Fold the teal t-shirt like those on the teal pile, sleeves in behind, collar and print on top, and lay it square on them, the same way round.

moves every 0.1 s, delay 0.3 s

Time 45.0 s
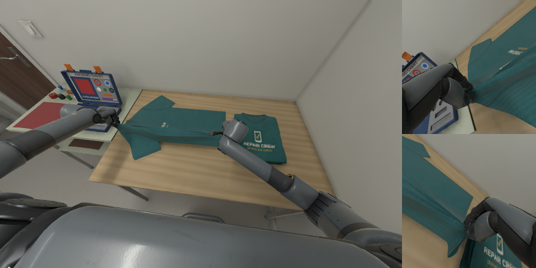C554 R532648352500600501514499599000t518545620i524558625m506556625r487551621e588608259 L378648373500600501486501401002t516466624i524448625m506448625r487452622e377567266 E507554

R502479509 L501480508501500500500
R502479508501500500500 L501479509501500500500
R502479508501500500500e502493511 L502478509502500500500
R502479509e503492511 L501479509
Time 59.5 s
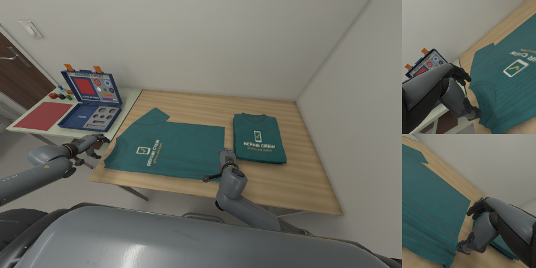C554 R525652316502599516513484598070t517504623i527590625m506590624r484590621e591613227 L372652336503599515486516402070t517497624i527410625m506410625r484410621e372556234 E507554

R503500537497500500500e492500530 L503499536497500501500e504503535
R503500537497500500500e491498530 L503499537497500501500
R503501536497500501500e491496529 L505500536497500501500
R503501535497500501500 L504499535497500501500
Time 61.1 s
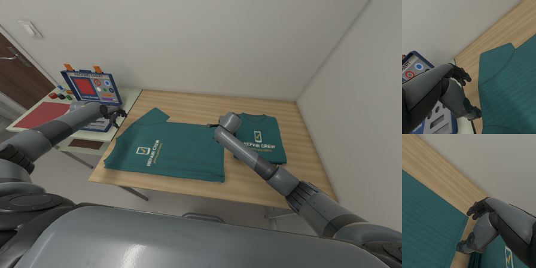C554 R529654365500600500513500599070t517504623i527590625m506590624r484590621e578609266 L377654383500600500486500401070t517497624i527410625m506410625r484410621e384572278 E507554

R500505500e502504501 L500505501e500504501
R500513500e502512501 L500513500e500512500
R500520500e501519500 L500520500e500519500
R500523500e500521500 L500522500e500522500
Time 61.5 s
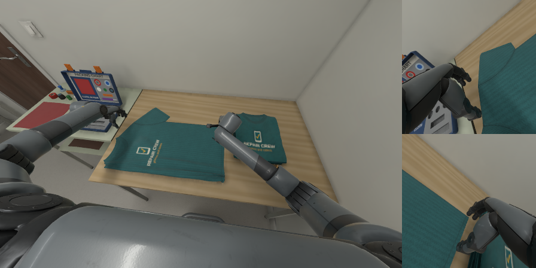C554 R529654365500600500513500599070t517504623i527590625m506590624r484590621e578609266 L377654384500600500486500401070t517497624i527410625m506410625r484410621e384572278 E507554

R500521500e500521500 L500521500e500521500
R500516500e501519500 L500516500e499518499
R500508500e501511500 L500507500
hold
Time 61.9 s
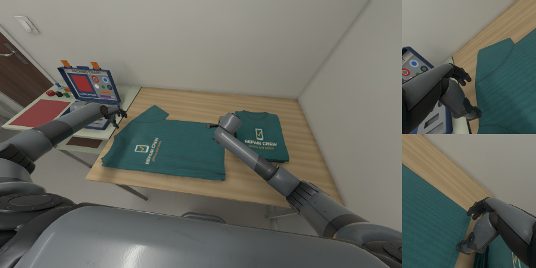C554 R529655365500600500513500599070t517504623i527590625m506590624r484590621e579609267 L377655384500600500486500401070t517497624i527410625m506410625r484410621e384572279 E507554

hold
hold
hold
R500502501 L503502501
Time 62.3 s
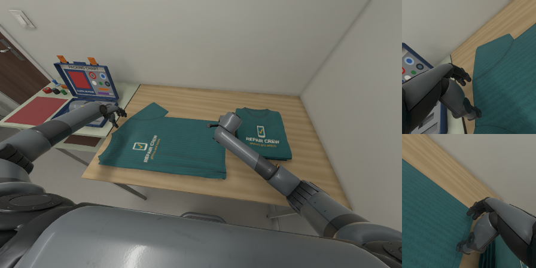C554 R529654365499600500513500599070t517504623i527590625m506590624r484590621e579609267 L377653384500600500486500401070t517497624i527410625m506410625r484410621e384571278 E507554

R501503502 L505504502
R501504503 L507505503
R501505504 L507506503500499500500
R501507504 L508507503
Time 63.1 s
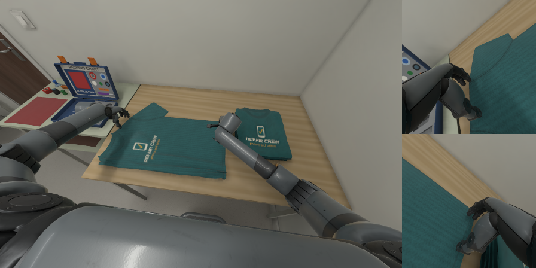C554 R530657367500600500513500599070t517504623i527590625m506590624r484590621e578609268 L381657385500600500487500401070t517497624i527410625m506410625r484410621e385574280 E507554

R501507500 L500508501
R500507500 L500508500
R500507500 L500506500
R500506500 L500505500
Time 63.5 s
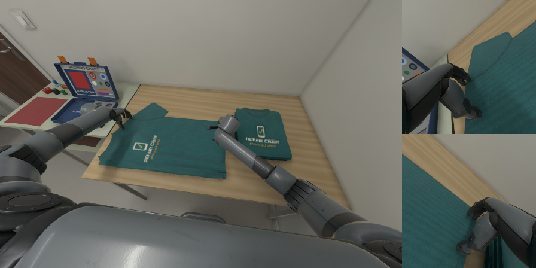C554 R530660368501600501513499599070t517504623i527590625m506590624r484590621e577609268 L382660386500600500488500401070t517497624i527410625m506410625r484410621e387576281 E507554

R500503500 L500504500
R500502500
L500501500
R500500499
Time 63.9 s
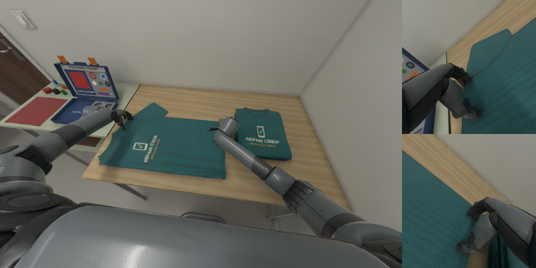C554 R530663368501600501513499599070t517504623i527590625m506590624r484590621e576609268 L382663386500600500488500401070t517497624i527410625m506410625r484410621e388578282 E507554

hold
hold
R500501500 L500501499
R500503500 L500502499
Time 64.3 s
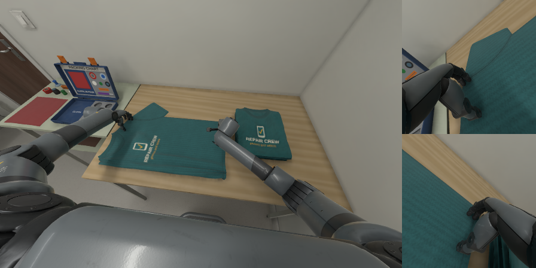C554 R530664368500600501513499599070t517504623i527590625m506590624r484590621e576609267 L382664386500600500488500401070t517497624i527410625m506410625r484410621e389578282 E507554

R500504500 L500503500
R500504500 L500504500
hold
hold
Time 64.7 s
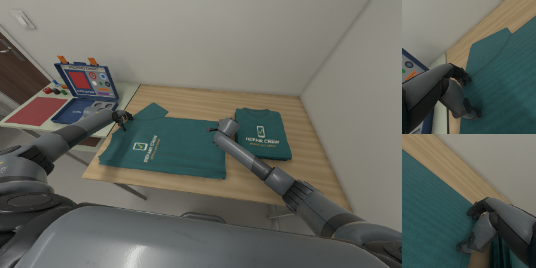C554 R530664368500600501513499599070t517503623i527590625m506590624r484590621e576609267 L382664386500600501488500401070t517497624i527410625m506410625r484410621e389578282 E507554

L500505500
R500504500m500500501
Lt500499500
Rt500500501
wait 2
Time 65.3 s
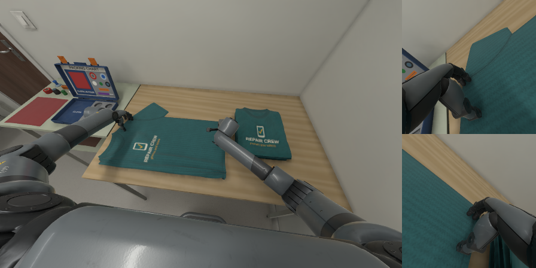C554 R530664369500600501513499599070t517503623i527590625m506590625r484590621e575609268 L382664387499600500488500401070t517497624i527410625m506410625r484410621e389579283 E507554

hold
Rt500502500i500495500m500496500r500496500 Lt500495500i500505500m500505500r500505500
Rm500495500r500495500
Ri499495500 Lt500494500i500505500m500505500r500505500
Rt500503500i499495500m500495500r500495500 Lt500494500i500505500m500505500r500505500
Ri499495500m500495500r500495500 Lt500494500i500505500m500505500r500505500
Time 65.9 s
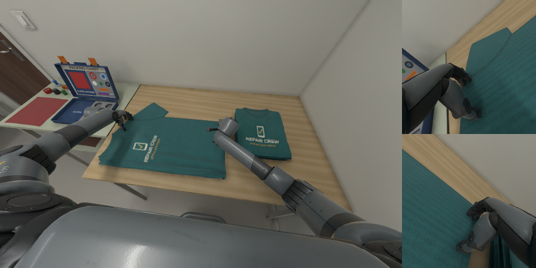C554 R530664369500600501513499599068t517504624i527588625m506588625r484588621e575609268 L382664387499600500488500401068t517496623i527412625m506412625r484412621e389579283 E507554

Ri500495500m500495500r500495500 Lt500494500i500505500m500505500r500505500
Rt500503500i500495500m500495500r500495500 Lt500494500i500505500m500505500r500505500
Rt500504500i500495500m500495500r500495500 Lt501494500i500505500m500505500r500505500
Ri500495500m500495500r500495500 Lt501494500i500505500m500505500r500505500
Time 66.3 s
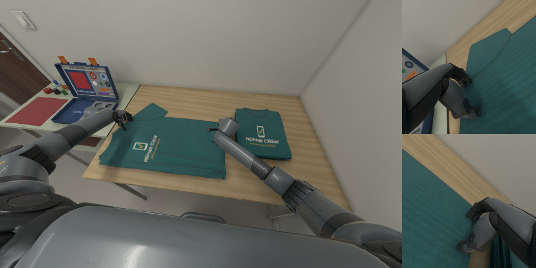C554 R530664369500600501513499599062t516504624i527582625m506583625r484582621e575609268 L382664387499600500488500401059t516493623i527417625m506417625r484419621e389579283 E507554

Rt500505500i500495500m500495500r500495500 Lt501494500i500505500m500505500r500505500
Ri500495500m500495500r500495500 Lt500494500i500505500m500505500r500505500
Rt501505500i500495500m500495500r500495500 Lt500494500i500505500m500505500r500505500
Rt501506500i500495500m500495500r500495500 Lt500494500i500505500m500505500r500505500
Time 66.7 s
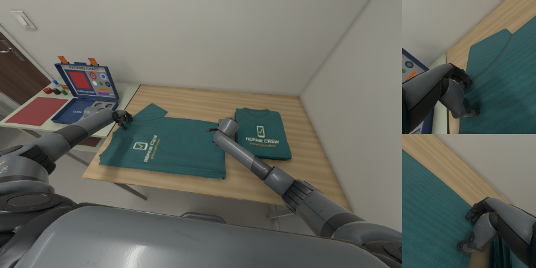C554 R530664369500600501513499599056t516505624i526577625m506578625r485576621e575609268 L382664387499600501488501401051t516490623i526422625m506423624r485424621e389579283 E507554

Ri500495500m500495500r500495500 Li500505500m500505500r500505500
Rt500506500i500495500m500495500r500495500 Lt501494500i500505500m500505500r500505500
Rt500507500i500495500m500495500r500495500 Li500505500m500505500r500505500
Rt500508500i500495500m500495500r500495500 Lt501494500i499505500m500505500r500505500
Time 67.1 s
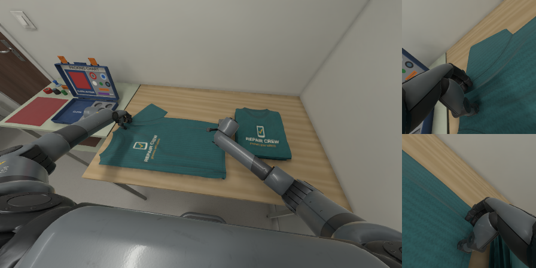C554 R530664369500600501513499599048t516507624i526571625m506572625r485570621e575609268 L382664387500600501488501401042t516486623i526427625m506429625r485431621e389579283 E507554

Rt500508500i499495500m500495500r500495500 Lt500494500i499505500m500505500r500505500
Rt501508500i499494500m500495500r500495500 Lt500494500i499506500m500505500r500505500
Rt501508500i499494500m500495500r500495500 Lt500494500i499506500m500505500r500505500
Rt501508500i499494500m500495500r500495500 Lt500494500i499506500m500505500r500505500
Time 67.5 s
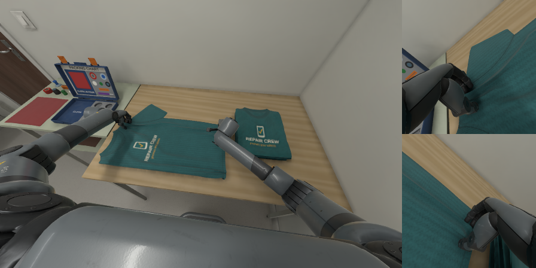C554 R530664369500600501513499599038t516512623i525566625m506566625r486564621e575609268 L382664387500600501488501401033t517483623i525432625m506435625r486437621e389579283 E507554

Rt500508500i499494500m500495500r500495500 L500505500t500494500i499506500m500505500r500505500
Rt500508500i499493500m500495500r500495500 Lt500494500i499507500m500505500r500505500
Rt500508500i499493500m500495500r500495500 Lt501493500i499507500m500505500r500505500
Rt500508500i499492499m500495500r500494500 Lt501493500i499508499m500505500r500505500
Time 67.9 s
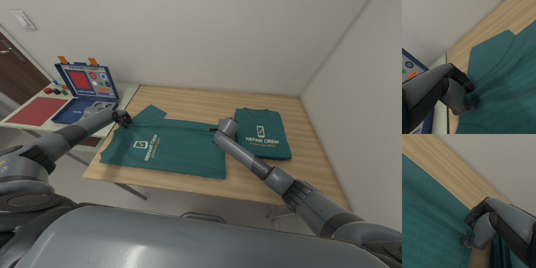C554 R530664369500600501513499599026t517517624i525560625m506560625r486558621e575609268 L382664387500600501488501401022t516478624i525438625m506441625r486443621e389579283 E507554

Rt501509500i499492498m500495500r501494500 L500505499t500493500i499508499m500506500r500505500
R501504500t501509500m500494500r500495500 Lt500493500i499508499m500506500r500505500
Rt501504500m500494500 Lt500492500m500506500
R501505501t501509498m500498499 Lt501493499m500502499
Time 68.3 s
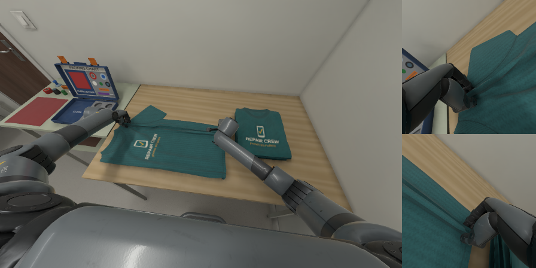C554 R530664369500600501513499599014t516523624i524552625m506554625r487552621e576609268 L382664387500600501488501401010t517472624i524446625m506446625r487448621e389579283 E507554

Rt502522494i499490496m500495497 Lt502478494i499511496m500507497
Rt503534488i499483493m500492495 Lt504466487i499518492m500511495
Rt504537485i498481491m500490495 L500505500t505460482i498521489m500513493
Ri498480490
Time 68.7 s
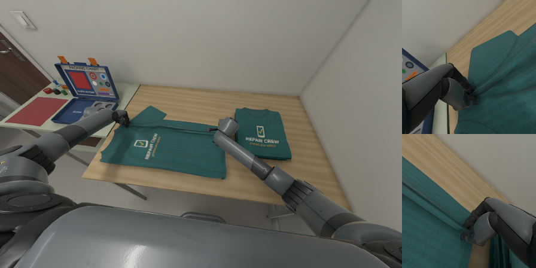C554 R530664369500600501513499599006t517527624i524549624m506550625r487548621e575609268 L382664387500600501488501401004t516471625i524450625m506450625r487452621e389579283 E507554

Rt504537484m500489494 Lm500512493
Rm500488494 L500504500
Rt504537484
L500505500
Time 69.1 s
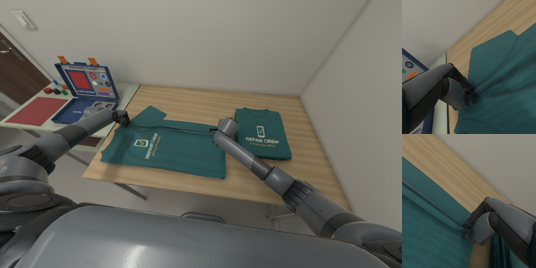C554 R530664369500600501513499599003t517530624i523547624m506550625r487548622e576609268 L382664387500600501488501401002t516469624i524450625m506451625r487452621e389579283 E507554

Rt505538484
hold
Rm500488494
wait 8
R501502499 L500501499
R501498498499500501500 L500496497
R502494496498499501500m500487493 L499490496i498522489
R502489495498499501500 L499485494500500501500
R502486494498500501500 L499482493
R501486494498500501500 L500481493
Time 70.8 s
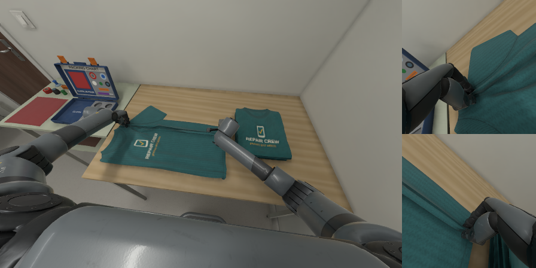C554 R530663368500600500513500599002t517530624i524548624m506550626r487548622e576609267 L382663385499600500488500401002t516469624i524450625m506450626r487452621e388578281 E507554

R500486494498500501500 L499481493
R501486494498500501500 L499482493500500501500
R502487495498499501500 L499483494
R502488495498499501500 L499484494
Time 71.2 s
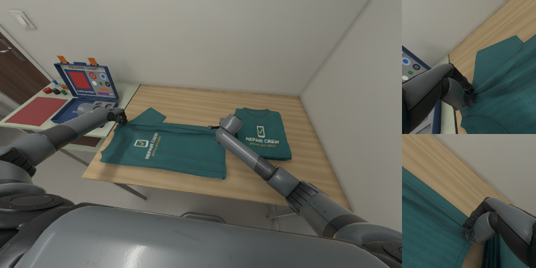C554 R530658365498600497512503599002t517530624i524548624m506550626r487548622e578609266 L382656383498600500488500401002t516469624i524450625m506450626r487452621e383573277 E507554

R501490496498500500500 L499487495
R500493497498500500500 L500490496
R500496499
hold
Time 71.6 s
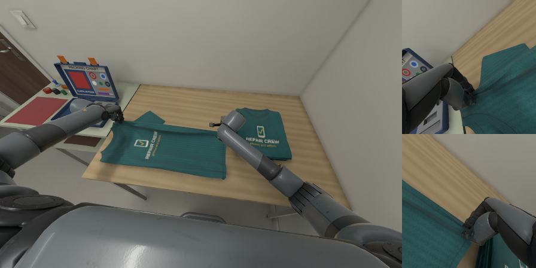C554 R531652363497600495511506599002t517530624i524548624m506550626r487548622e580609266 L381648380497600501488500401002t516469624i524450625m506450626r487452621e380567273 E507554

hold
hold
hold
hold
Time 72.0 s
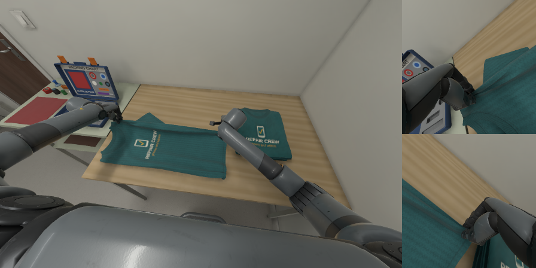C554 R531650362497600493511507599002t517530624i524548624m506550626r487548622e581608266 L382646379498600500488500401002t516469624i524450625m506450626r487452621e379565272 E507554

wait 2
R500498498499500501500 L500495498500500501500
R500496496 L500491495
R501494495498499501500 L500489492500499501500
R501493494497499501500 L500488491500499501500
R501492493497499501500 L500486490500499501500
R501492493497499502500 L500484489500499502500
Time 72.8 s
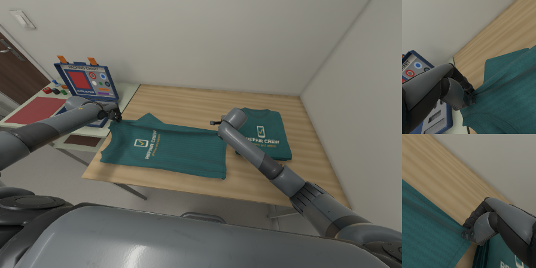C554 R531650361496600492511508599002t517530624i524548624m506550626r487548622e581609265 L381644378497600500488500401002t516469624i524450625m506450626r487452621e378563270 E507554

R502492492497499502500 L500483488
R501491491496499502500 L500482487500499501500
R501491490496499502500 L500482485500499502500
R500490490496498502500 L500482484500499502500
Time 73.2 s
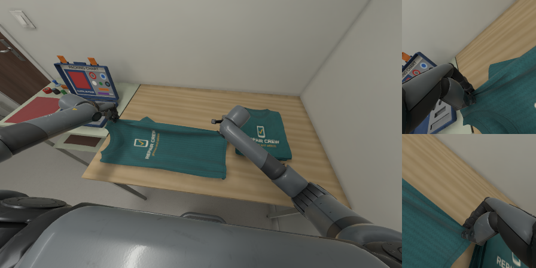C554 R531646358494599488509513599002t517530624i524547624m506550626r487548622e582608265 L381638374494600500490500400002t516469624i524450625m506450626r487452621e376557266 E507554

R500491490495498502500 L500481483500499502500
R501491490495499502500 L500481482500499502500
R501491490495499502500e505498500 L501482482500499502500
R500492489495498502500e505497501 L501483481500499502500
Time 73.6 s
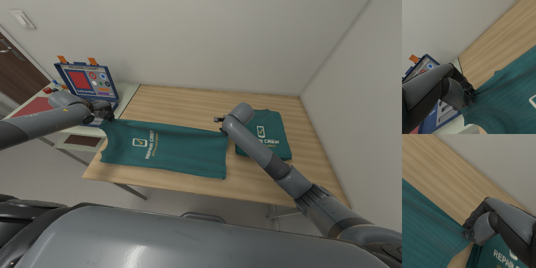C554 R531642354491598482507518598002t517530624i524547624m506550626r487548622e583608264 L381630368492600501492500400002t516469624i524450625m506450626r487452621e374546261 E507554

R500492490494497502500 L500484481500499502500
R500493490494497502500 L500484480500498501500
R500493490494497502500 L500485480499498501500
R500493490493498502500 L500486480499498501500
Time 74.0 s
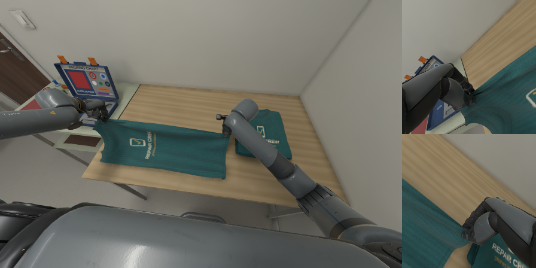C554 R531638349488596475504525597002t517530624i523547624m506550626r487548622e585607264 L381622360488599501493500400002t516469624i524450625m506450626r487452621e377528258 E507554

R500493491494498501500t504538483 L499487479500498501500
R499494491495497501500 L499487480
R499495491495497501500 L500489481500499501500
R500496492495498501500 L500490483500498501500
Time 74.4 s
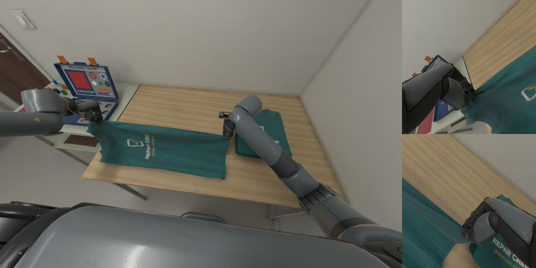C554 R531635344486593466499535594002t517530624i523547624m506550625r487548622e585607265 L381615351486599500496500400002t516469624i524450625m506450626r487452621e383513256 E507554

R500497493495499501500 L499491485
R500497494496499501500 L499493486500499501500
R500497495497498501500 L500494488
R500498496497498501500 L500495491499499501500
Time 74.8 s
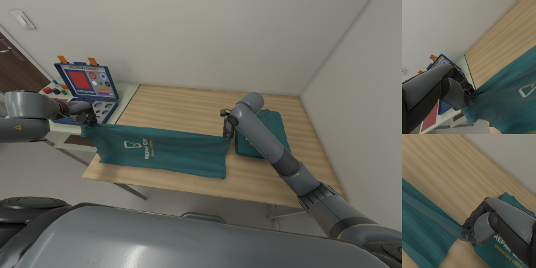C554 R530633340486590458495541591002t517530624i523547624m506550625r487548622e585606265 L381610343485599500498500400002t516469624i524450625m506450626r487452621e387507249 E507554

L500498495
R500500499 L500500498500500500500
R500500500
hold
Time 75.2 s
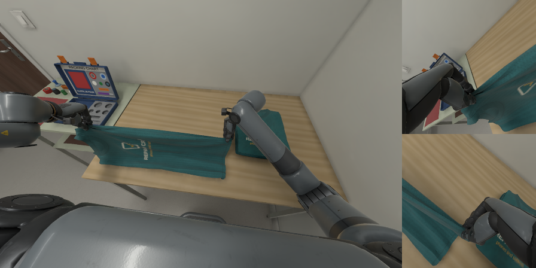C554 R530632338486587453493546589002t517530624i523547624m506550625r487548622e585606266 L381608338484599500500500400002t516469624i524450625m506450626r487452621e389503245 E507554

hold
hold
hold
hold
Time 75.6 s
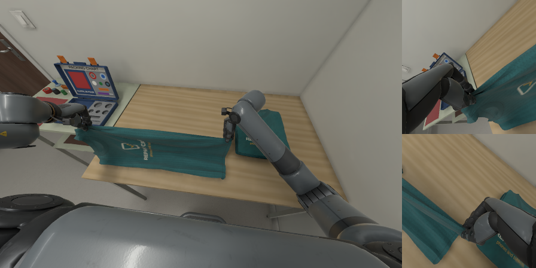C554 R530632338486587453492546588002t517530624i523547624m506550625r487548622e585606266 L381608338484599500500500400002t516469624i524450625m506450626r487452621e389503244 E507554

hold
hold
hold
hold
